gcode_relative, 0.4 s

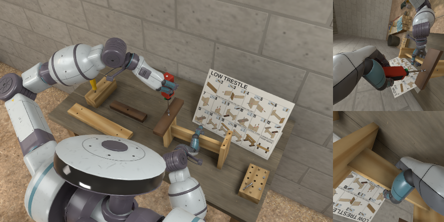R 675 20 99, 98 8 16, 16 2 -99, 24, tips 22 29 150, 30 80 151, 7 66 151. L 618 157 400, 66 -18 -73, 26 96 1, 35, tips 20 -30 153, 29 -85 154, 6 -85 154. Base. Camera -73 -300 1222, 53 36 -77, 51 -86 -4

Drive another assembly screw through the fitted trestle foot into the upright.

T1 G91 G1 X0.0 Y0.0 Z0.0 A0.0 B0.0 C0.0 S8.9
T1 M100 (middle) -0.2 -1.0 -1.0
T2 G91 G1 X0.6 Y0.0 Z-1.9 A0.0 B0.0 C0.0 S19.9
